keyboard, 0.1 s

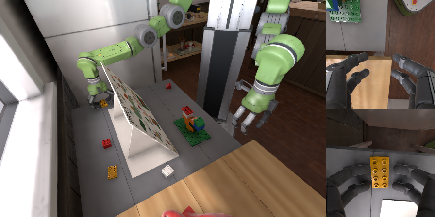R -360 560 687, 0 100 0, 84 0 55, 41, tips 19 -29 131, 18 29 130, -18 29 131, -18 -29 131. L 275 429 382, 0 100 0, 89 0 46, 46, tips 18 31 147, 18 -31 146, -18 -31 146, -18 30 146. Base. Camera 559, -3 66 75, 100 5 0

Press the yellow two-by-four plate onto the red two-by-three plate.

R> f1 L> x1
